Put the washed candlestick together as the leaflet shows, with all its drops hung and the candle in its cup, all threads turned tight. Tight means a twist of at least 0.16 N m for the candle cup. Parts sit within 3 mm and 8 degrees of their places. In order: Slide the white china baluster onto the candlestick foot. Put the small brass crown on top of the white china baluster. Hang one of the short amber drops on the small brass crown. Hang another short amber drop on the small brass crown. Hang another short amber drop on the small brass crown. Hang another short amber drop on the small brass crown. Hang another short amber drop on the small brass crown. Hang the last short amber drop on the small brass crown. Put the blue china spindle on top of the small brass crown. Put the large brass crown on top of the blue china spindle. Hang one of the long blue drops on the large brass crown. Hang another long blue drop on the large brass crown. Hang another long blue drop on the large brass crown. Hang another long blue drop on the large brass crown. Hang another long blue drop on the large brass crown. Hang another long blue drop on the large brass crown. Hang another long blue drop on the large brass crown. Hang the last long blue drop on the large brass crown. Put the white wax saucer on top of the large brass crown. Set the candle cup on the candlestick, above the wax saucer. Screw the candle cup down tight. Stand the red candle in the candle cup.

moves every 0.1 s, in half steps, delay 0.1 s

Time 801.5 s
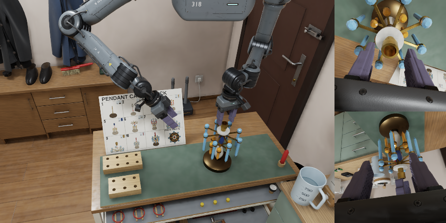C538 R516685462562579501498500600060e418598500 L571686467499600499407499464049e615635543

L558488503482520504500
L565506504479520504500
L559516505479520504500
L555522504482520504500e654458489
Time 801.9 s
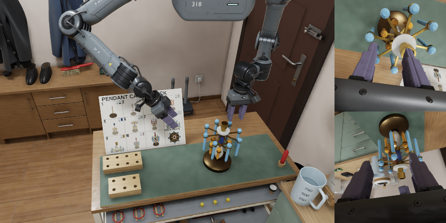C538 R516685462562579501498500600060e418598500 L582685468496599486403493477042e626632549

L556524502483518502500e667440468
L555526504480516503500e665422452
L560530503480518503500e647412445
L571536506479520502500e611414459
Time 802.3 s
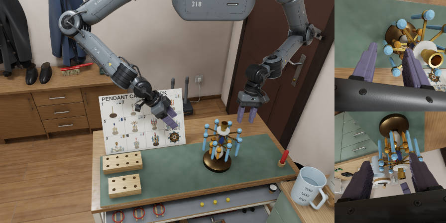C538 R516685462562579501498500600060e418598500 L594691468491596474401489492042e661619542

L585544507474522501500e583416483
L601552509471524498500
L610556508468524496500
L608558509468524496500
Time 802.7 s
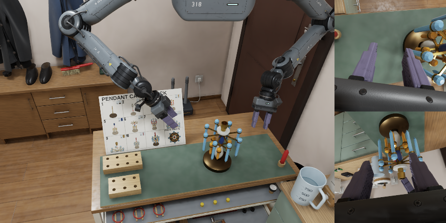C538 R516685462562579501498500600060e418598500 L614701470486590458401490512042e681601537

L607558511472520497500
L607556511476516495500
L604554511481514496500
L598550514485510496500
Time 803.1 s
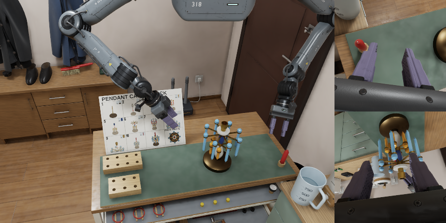C538 R516685462562579501498500600060e418598500 L638713472481580443404497528042e685595537

L576536510490506497500
L550524507
L525512504
hold
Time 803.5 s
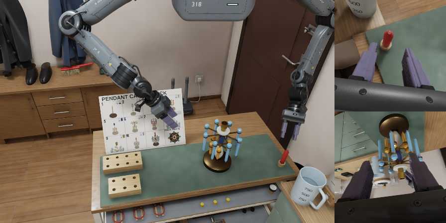C538 R516685462562579501498500600060e418598500 L653721474480577439405500532042e684596538

hold
hold
L496510489507496500500
L493520477517492498500
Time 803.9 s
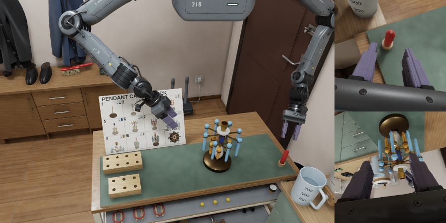C538 R516685462562579501498500600060e418598500 L653721474480577440405500531042e684596538

L490526467529482495500
L490530470540474493500
L490530470535478494500
L491530473525486494500
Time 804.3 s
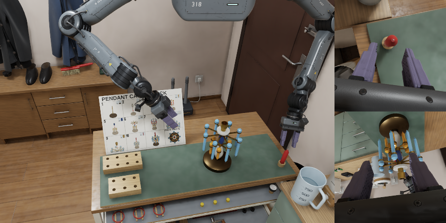C538 R516685462562579501498500600060e418598500 L650728466492591459401498515042e681602531

L494536478514492495500
L496540479
L497534488
L497524490500500500472
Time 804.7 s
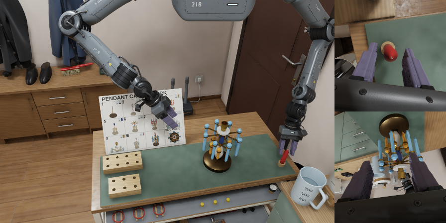C538 R516685462562579501498500600060e418598500 L649735462495593464401499512042e677609528

L500514497
hold
hold
hold
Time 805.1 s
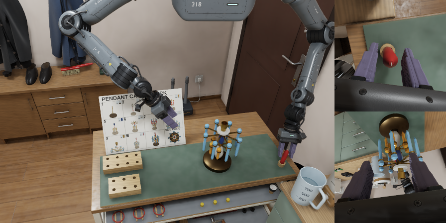C538 R516685462562579501498500600060e418598500 L649738461495593464401499512033e674612527

hold
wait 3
L498500499500500500490
hold
hold
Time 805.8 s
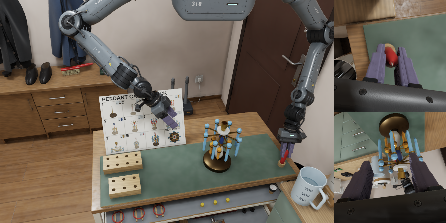C538 R516685462562579501498500600060e418598500 L649738461495593464401499512020e674612527

hold
hold
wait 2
L500480500
L500460500
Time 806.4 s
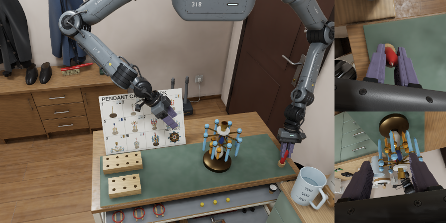C538 R516685462562579501498500600060e418598500 L649737461496593464401500511019e674612527

L502442501
L500432503500500503500
L490432510502498501500
L470440523504494501500
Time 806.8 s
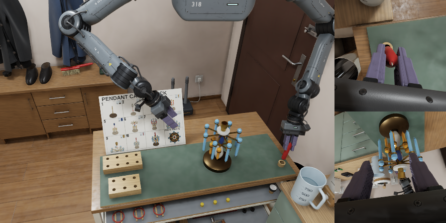C538 R516685462562579501498500600060e418598500 L649724462495593464401499511019e681603528

L440442540508490503500e514472518
L416438552509486504500
L401440555510484503500
L393440549509484502500
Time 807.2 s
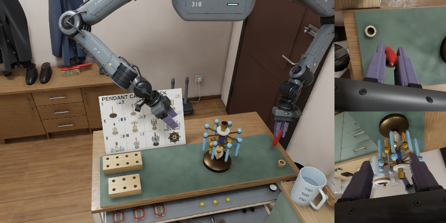C538 R516685462562579501498500600060e418598500 L634710471496595470400496503019e685595531

L389440541509484502500
L389440537510486500500
L396440522506486499500
L403442512504488498500
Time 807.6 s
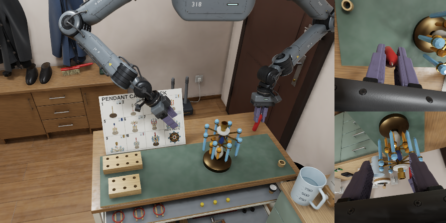C538 R516685462562579501498500600060e418598500 L610696480499597476401496491019e681601536

L422452506501490498500
L443462499501492498500
L458466496501494498500
L449464494500494500500
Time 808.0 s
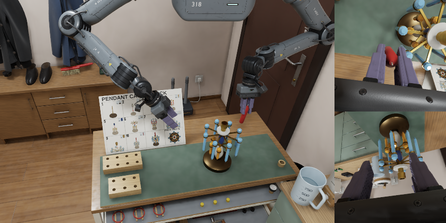C538 R516685462562579501498500600060e418598500 L595686481501597477401497483019e676610526

L449460484497494498500e478518403
L445456483498494496500e462528431
L438454473495490496500e445540441
L427448450490486497500e425548433
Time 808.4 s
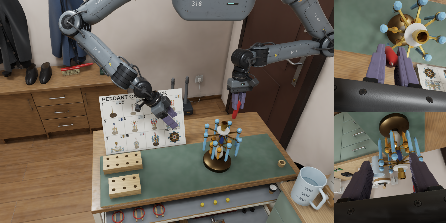C538 R516685462562579501498500600060e418598500 L583677478505597475402499478019e671614506

L436458439488488496500
L458482453490492497500
L481500473494494498500
L494502488
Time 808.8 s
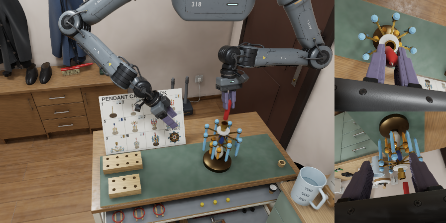C538 R516685462562579501498500600060e418598500 L572670467509594468404499470019e657623494

hold
L500500500
hold
L501506498498500499500
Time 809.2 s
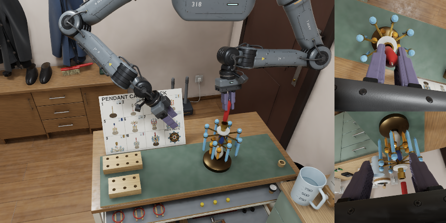C538 R516685462562579501498500600060e418598500 L571670466510594468405499470019e656623493

L501516498497500498500
L501520498
L498516499
L500518500
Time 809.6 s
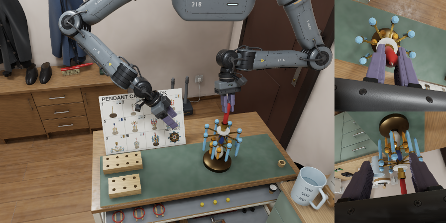C538 R516685462562579501498500600060e418598500 L571674466511594466405500470019e656623491

L500524500
L500524500
L500520500
L500512500
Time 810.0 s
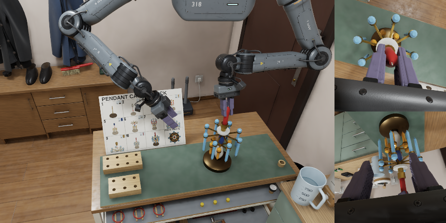C538 R516685462562579501498500600060e418598500 L571679466511594466405500470019e655623492

hold
hold
L500500500
hold
hold
hold
L500500500500500500515
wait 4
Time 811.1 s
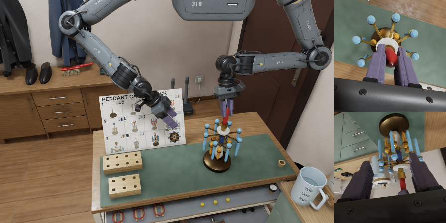C538 R516685462562579501498500600060e418598500 L571679466511594466405500470019e655623492

hold
L499494502
L498478509
L496464515499500502540
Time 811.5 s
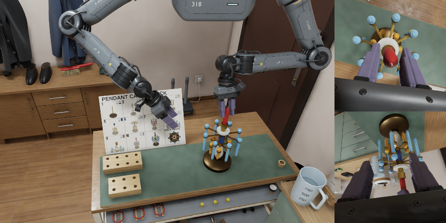C538 R516685462562579501498500600060e418598500 L571679466511594466405500470034e655623492

L493460520499496504540
L491470528503488510540
L488492539507472520531
L488514549511460531500
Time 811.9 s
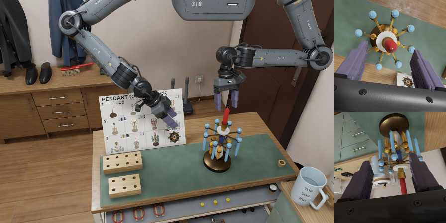C538 R516685462562579501498500600060e418598500 L570671470508594467406496466077e656622491

L489524552512450537500
L491528551512444537500
L495530549511444536500
L502532547512442534500
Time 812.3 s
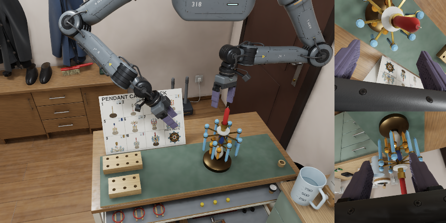C538 R516685462562579501498500600060e418598500 L567676481494597476428479434094e661622500

L509532542510442533500
L513534542509440532500e527480521
L519532534508438529500e525484539
L525532539509440527500e529482557
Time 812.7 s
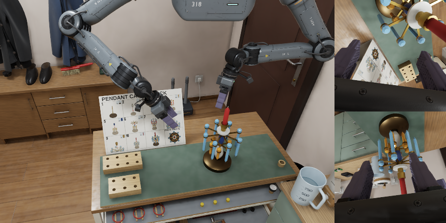C538 R516685462562579501498500600060e418598500 L569683490479595477472472408094e667618505

L533528535507440528500e531478556
L539524535505438526500
L545518537505438526500
L554512538502436527500
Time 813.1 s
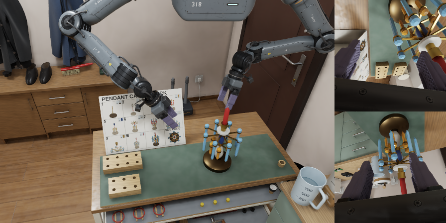C538 R516685462562579501498500600060e418598500 L576689499472591471522477405094e674613517

L563504540501436528500
L565492540498440529500
L571482539497442528500
L564476538495450526500
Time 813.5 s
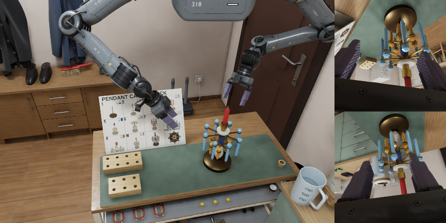C538 R516685462562579501498500600060e418598500 L589690507470585458568488427094e680604528

L548476529496464522500
L531484516498478513500
L514492505498490506500
hold
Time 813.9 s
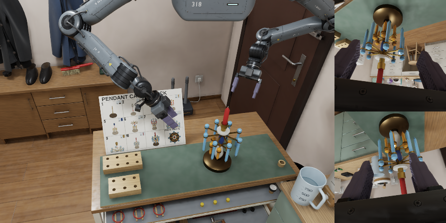C538 R516685462562579501498500600060e418598500 L600685513470580447587499450094e685597533

hold
L500502500
hold
hold
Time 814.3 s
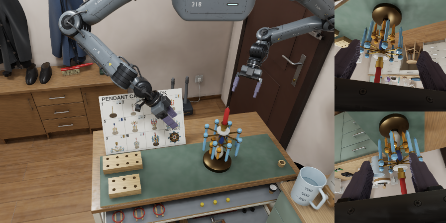C538 R516685462562579501498500600060e418598500 L601685514470579446587500451094e685596533

hold
hold
hold
hold
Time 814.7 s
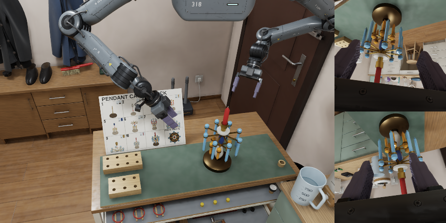C538 R516685462562579501498500600060e418598500 L601685514470579446587500451094e685596533

hold
hold
hold
hold
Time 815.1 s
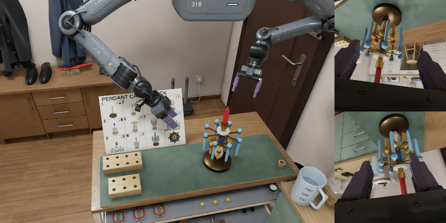C538 R516685462562579501498500600060e418598500 L601685514470579446587500451094e685596533

done
